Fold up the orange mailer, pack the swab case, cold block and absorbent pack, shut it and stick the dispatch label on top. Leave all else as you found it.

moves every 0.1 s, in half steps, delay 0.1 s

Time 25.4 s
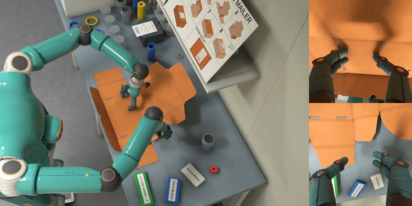C558 R524892443507599509593491536059t500461645i512538647m488538647e473835382 L485909504474597495535505406060t500539646i512462647m488462646e439842547

hold
R503502501499500498500
Lt500502501
R505526501
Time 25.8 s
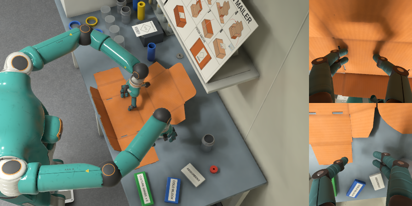C558 R525893443506600508593492535059t500461645i512538647m488538647e473835382 L485909504474597495535504406060t500539646i512462646m488462646e439842547

R510562501e497524511 Li500503501
R506574510500498500500e496530521
R499558526e496526528
R490536546e496518537 Lt500502500
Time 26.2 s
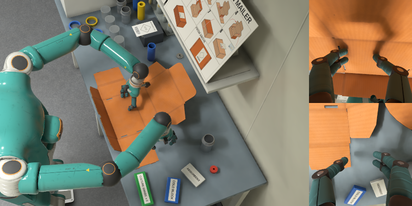C558 R526904444506600508593492536059t500461645i512538647m488538647e472840386 L486909504474597495535504406060t500539646i512462646m488462646e439841547

R482518557
R476500546506500503500
R469488523516500507500
R465476504525498511500
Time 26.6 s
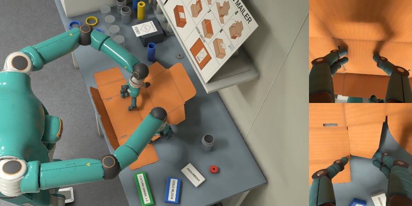C558 R521906454504599511593492536059t500461645i512538647m488538647e472842388 L485909504474597495535505406060t500539645i512463646m488462646e439842547

R464464498531496514500
R460462507529496513500 Lt500502501
R459468522522498510500i500498500
R459480538515498505500
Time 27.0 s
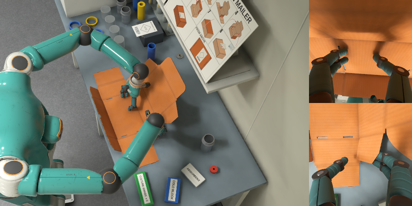C558 R514899454497596529593492536060t500461645i512539647m488538647e473843377 L485909504474596495535505406060t500539645i512462646m488462646e439842547

R463494547505500501500
R468508556494500497500i500498499
R476522558485500495500
R487532556482500492500 Li500504501
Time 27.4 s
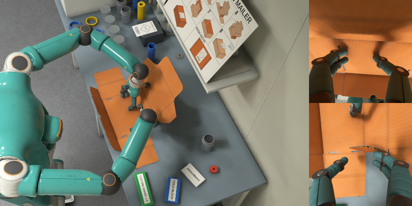C558 R505897465497595532593491536059t500461645i512537646m488538647e473843383 L485909504474597495535505406060t500539645i512462646m488462646e439842547

R501540548482502492500e492494577 Lt500502501
R507536535485502495500
R509528523491500496500i500501501
R506508510495500499500
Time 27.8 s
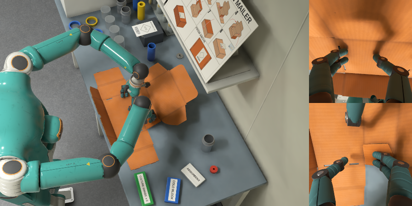C558 R504905474501598521593492535058t500461645i512536646m488537647e470843396 L485909504474597495535505406060t500539645i512462646m488462646e439842547

R501484502 Lt500502501
R493458492497500499500i500501500
R484440481493500500500
R474428467487500501500
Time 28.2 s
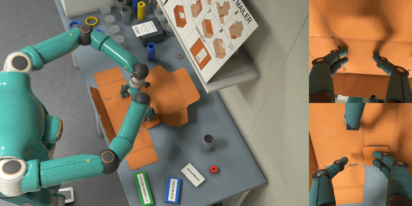C558 R503899473502598518593492536059t500461645i512537647m488538647e471839395 L485909504474597495535505406060t500539646i512462647m488462646e439842547

R464422454479500503500 Lt500502501
R459430443480502502500e508444465
R459446434486502499500
R462478420498500492500
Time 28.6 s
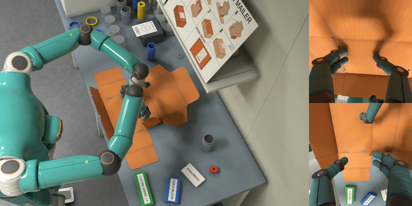C558 R496885464502600507593496536059t500461645i512538647m488538647e473830390 L485909504474597495535504406060t500539646i512462647m488462646e439842547

R467512408512498486500
R468534398521498485500
R467538396525498483500 Li500503501
R473528426518498487500
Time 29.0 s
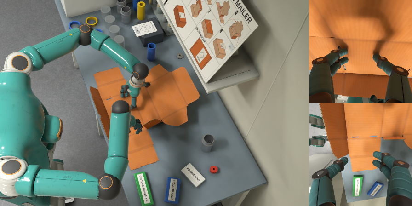C558 R487885442513598516592482535059t500461645i512538647m488538647e471832356 L485909504474597495535504406060t500539646i512462647m488462646e439842547

R485516467
hold
hold
hold
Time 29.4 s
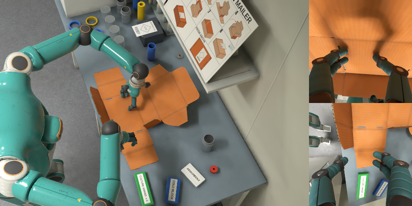C558 R484888435518596521591476535059t500461645i512538647m488538647e468833349 L485909504474597495535504406060t500539646i512462647m488462646e439842547

hold
Lt500502500
hold
R503504501
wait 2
